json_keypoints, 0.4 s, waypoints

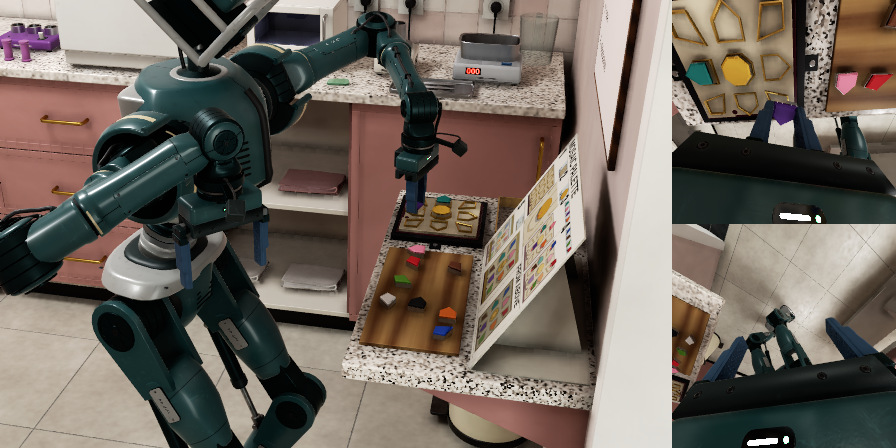R 255 -341 228, -1 0 -100, -55 -83 0, 110. L 357 274 72, 1 0 -100, -11 -99 0, 29. Base. Camera 837 -1337 896, -33 82 -46, 93 38 0
{"right": {"points": [255.9, -341.4, 348.1, 291.2, -287.0, 228.0, 219.4, -395.4, 228.2]}, "left": {"points": [356.4, 274.8, 192.1, 354.3, 250.2, 72.1, 359.9, 298.7, 72.1]}, "base": [0.0, 0.0, 0.000]}

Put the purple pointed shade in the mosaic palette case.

{"right": {"points": [256.0, -341.4, 347.8, 291.3, -287.1, 227.6, 219.4, -395.5, 228.0]}, "left": {"points": [344.7, 334.3, 176.0, 348.2, 315.8, 55.9, 341.3, 354.1, 56.1]}}
